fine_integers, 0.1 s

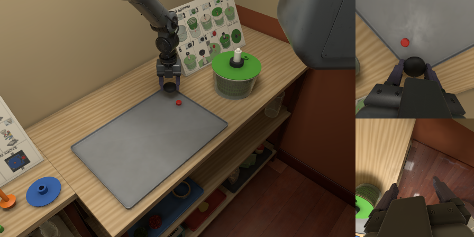R 540 -262 1102, 0 1 -100, -22 -98 0, 94. L 410 404 947, 1 0 -100, 0 100 0, 55. Base. Camera -506 352 1693, 70 2 -72, 0 -100 -2
53958,-26178,110202,-31179,3410,14,9400,40994,40441,94678,0,31365,0,5460,0,0,0

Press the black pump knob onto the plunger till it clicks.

53973,-26182,110243,-31185,3413,10,9400,41754,37019,99140,285,31418,1,4419,-3,-10,0
